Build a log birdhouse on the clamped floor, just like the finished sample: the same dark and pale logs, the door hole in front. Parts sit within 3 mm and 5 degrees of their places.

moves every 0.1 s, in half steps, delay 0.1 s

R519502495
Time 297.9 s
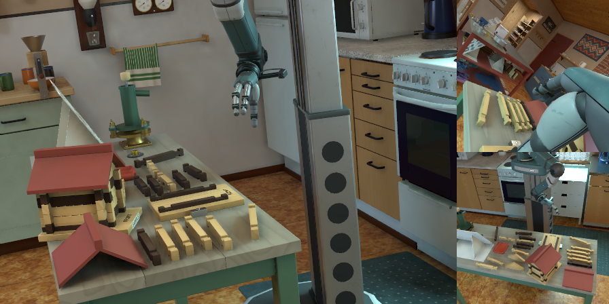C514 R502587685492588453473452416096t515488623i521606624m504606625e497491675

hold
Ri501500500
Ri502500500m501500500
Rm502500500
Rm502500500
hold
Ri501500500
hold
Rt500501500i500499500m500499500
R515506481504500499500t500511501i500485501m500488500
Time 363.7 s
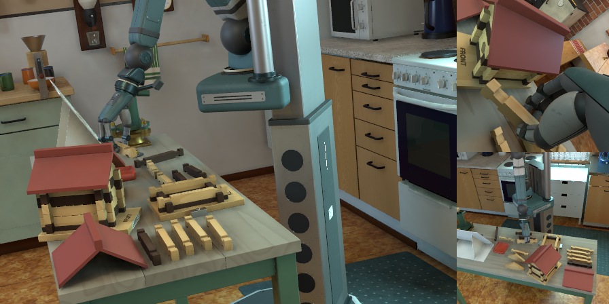C514 R420600691502600506424506435012t516533624i524560625m506559625e473467732

R535528473
hold
R516502485
hold
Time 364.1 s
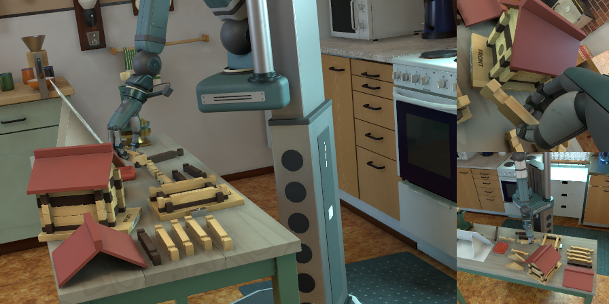C514 R423603690503600506426506434012t516533624i524560625m506559625e472468730

B499500499
B496500495
B490500487
B483500478
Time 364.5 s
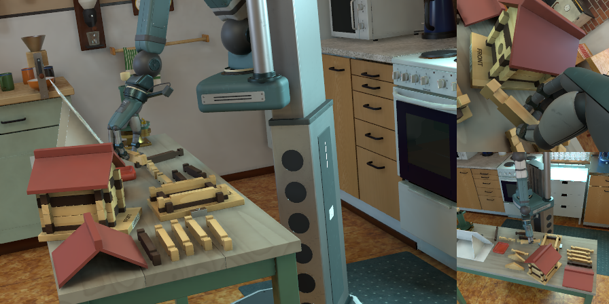C514 R423603692503600506424506436012t516533624i524560625m506559625e473468730

B477500472
B471501465
B465501456
R510500487 B459501449
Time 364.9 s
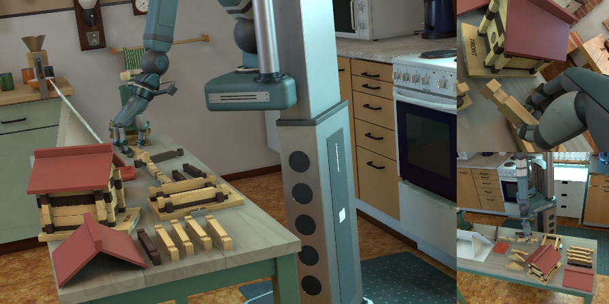C514 R427603699504600506416506446012t516533624i524560625m506559625e481468731

R510500487 B454501442
B451502434
R507502487 B448502427
B446502423
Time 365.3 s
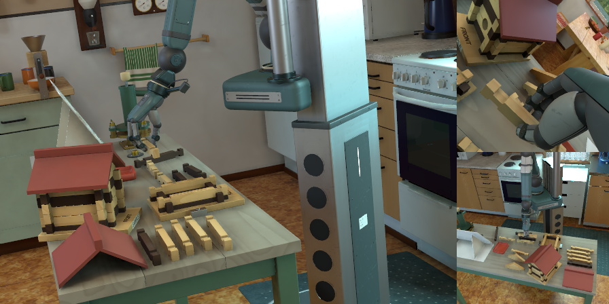C514 R436604706505600506407507464012t516533624i524560625m506559625e497468730

B446503420
B446503417
R514494499 B446503420
R500502500500500500500 B447503421
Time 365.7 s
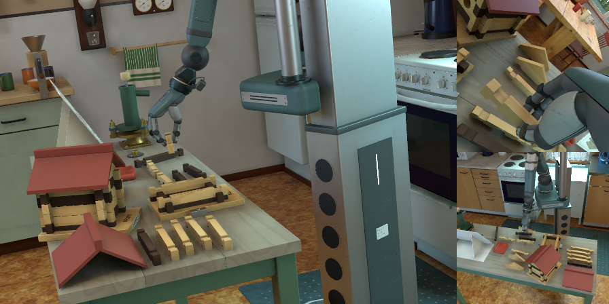C514 R451603717505600504401506487012t516533624i524560625m506559625e515467725

B449503423
B452502428
B456502436
B461501442
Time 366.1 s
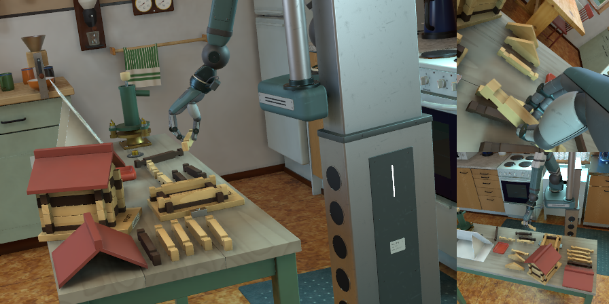C514 R463603720506600504401506509012t516533624i524560625m506559625e527467717

B468501448
R503502513 B474501457
B479501466
B485500478
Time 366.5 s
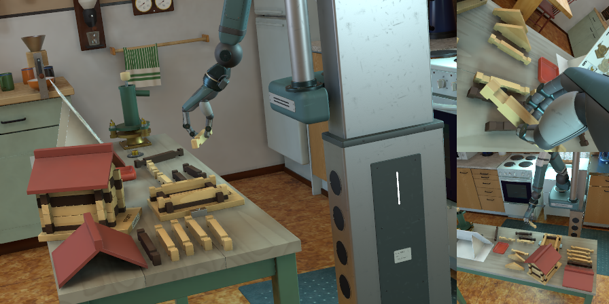C514 R470603723507600503403506521012t516533624i524560625m506559625e534467712

B492500488
R507502515
hold
hold
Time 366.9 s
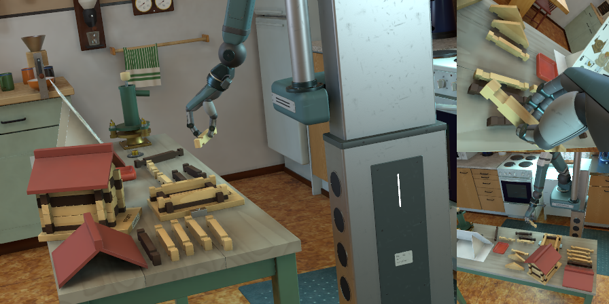C514 R471603724507600503403506523012t516533624i524560625m506559625e535467710

hold
R503502510498498501500
R486504488500490500500
R462508461500480500500
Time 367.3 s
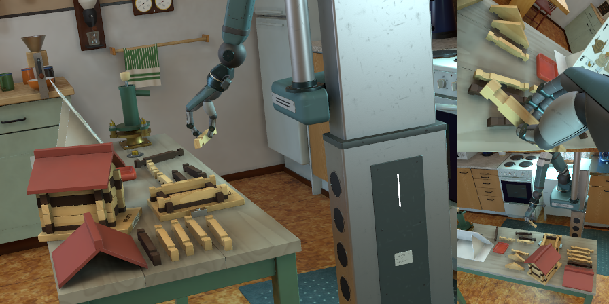C514 R470604722507600503402506521012t516533624i524560625m506559625e534468710

R443510430502472499500
R434512405502466499500
R436514388502464499500
R438514378502464499500
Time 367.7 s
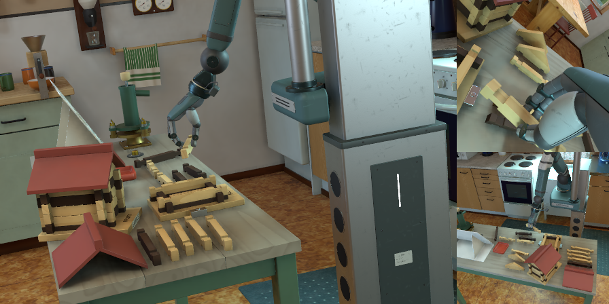C514 R456606703508600506400508498012t516533624i524560625m506559625e526472702

R448512371502464499500
R457514366502466499500
R468520371500468500500
R476526382501472502500
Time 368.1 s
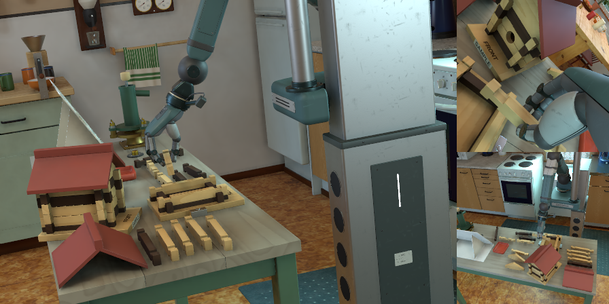C514 R446609676507599510404510474012t516533624i524560625m506559625e519478690

R488534413501480502500
R497538447498488501500i498495499
R500526474498496501500
hold
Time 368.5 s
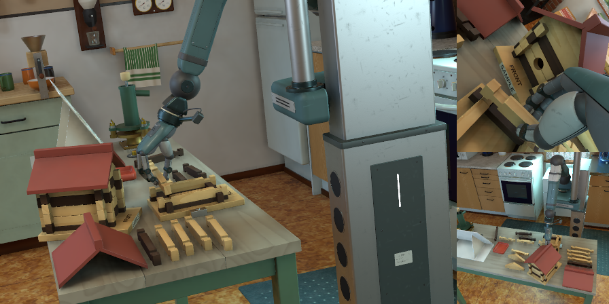C514 R444616664506599511407510464012t516533624i523560626m506559625e515484684

hold
hold
hold
hold
R503502498502498496500
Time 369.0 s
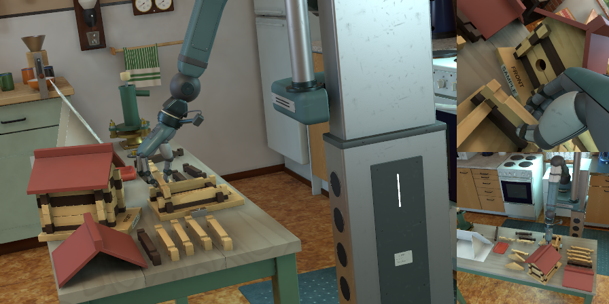C514 R444616663506599511407509464012t516533624i523560626m506559625e515484684

R503502498503498490500
R502504499504498492500
R501506502
R503508500
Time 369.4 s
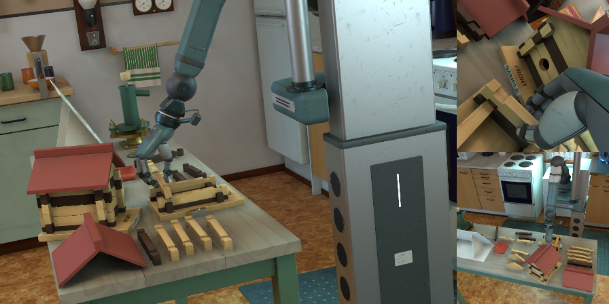C514 R444616663510599513408514463012t516533624i523560626m506559625e514485683

R503510500
R503512500
R503514500
R503512500
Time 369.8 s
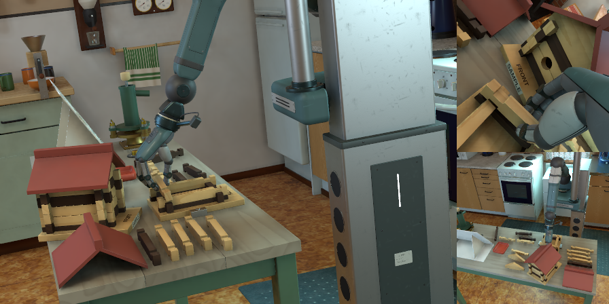C514 R444619663510599513408514463012t516533624i523560626m506559625e513486683

R503512500
R502510503
R502508503t500507498i500496498m500496498
Rt500502499i500499499m500499499
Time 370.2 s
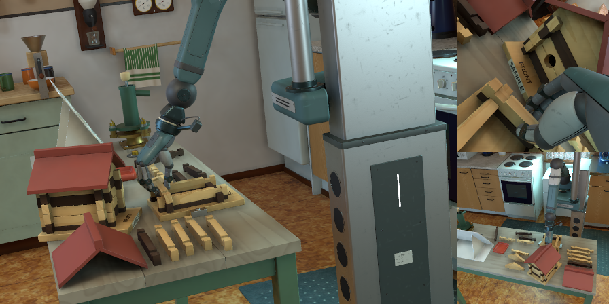C514 R444621663510599513408514463012t516533624i523560626m506559625e512487683

Rt500499500i500501500m500501500
Rt500497500i500504501m500503500
Rt500495500i500505500m500505500
Rt500494500i500506500m500507500
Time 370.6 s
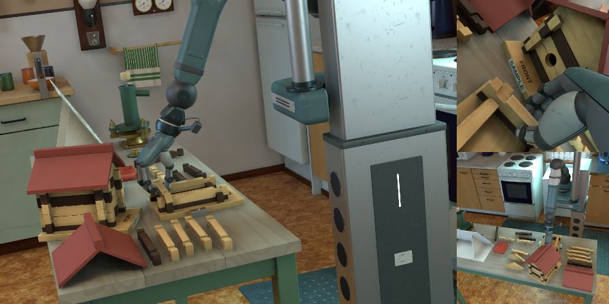C514 R444621663510599513408514463017t515530624i523563626m506561625e511487683

Rt500497500
Ri501502500
hold
hold
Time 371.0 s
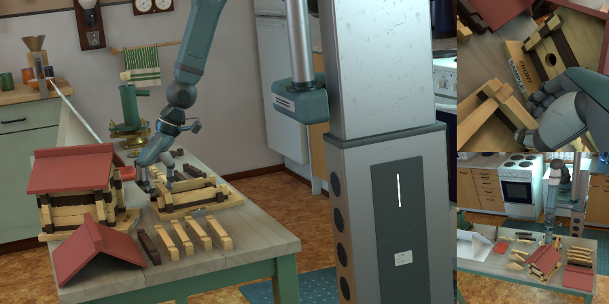C514 R444621663510599513408514463026t515526624i524567625m506567625e511487683

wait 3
R504474505
R505448514
R514444547504500505500
R522460584508500507500
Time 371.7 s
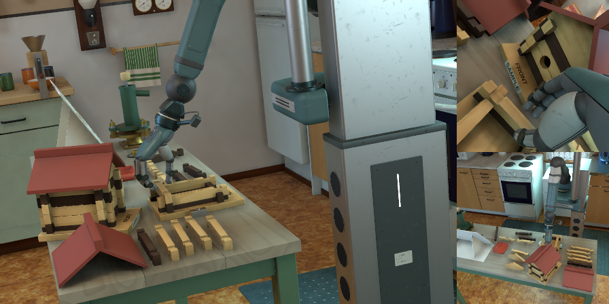C514 R444614665510599514408514463026t515526624i524567625m506567625e516481686

R526482614510502510500
R526500632514502512500
R521512641517500512500
R509520645519502511500
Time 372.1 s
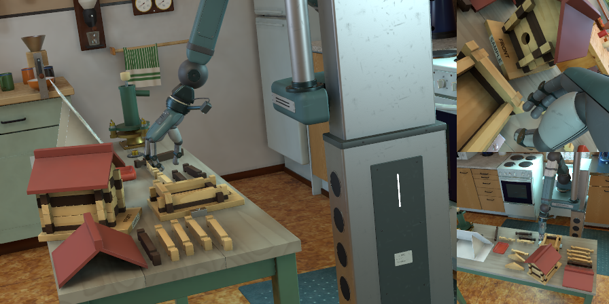C514 R449611689502598522407510465026t515526624i524567625m506567625e519477696

R490522647519502511500
R474522646519502508500
R462518643519502508500
R455518644518502506500
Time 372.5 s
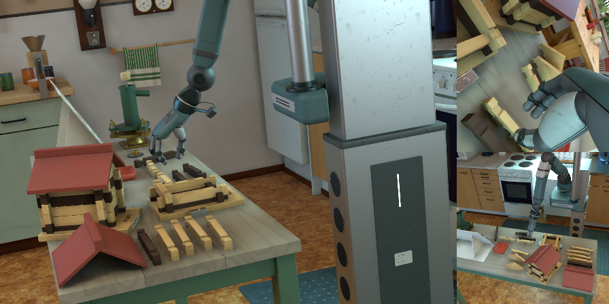C514 R445615716496594535406508468026t515526624i524567625m506567625e515482708

R452516644518502506500
R451516642516502505500
R454514640515502503500
R459514633514502505500
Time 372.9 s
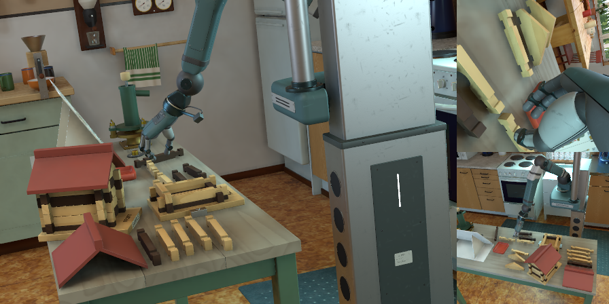C514 R434618743494588546405509471026t515526624i524567625m506567625e510491720

R472514610511502504500
R483514586510500503500
R496508554
hold
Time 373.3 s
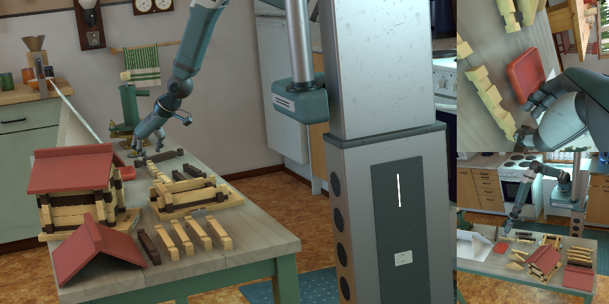C514 R427620762494584553404510473026t515526624i524567625m506567625e508498727

R507500515
hold
R506504518
R501514534501500504500t500504499i500498499m500498499
